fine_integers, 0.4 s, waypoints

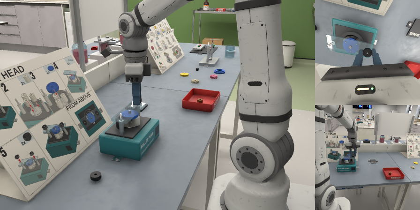R 427 -169 130, -1 0 -100, 24 -97 0, 26. Camera 103 647 484, 28 -88 -39, -95 -30 -1
42745,-16864,13010,-31159,-3829,119,2641

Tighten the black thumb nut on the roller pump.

42743,-16948,12989,-29352,11401,40,0
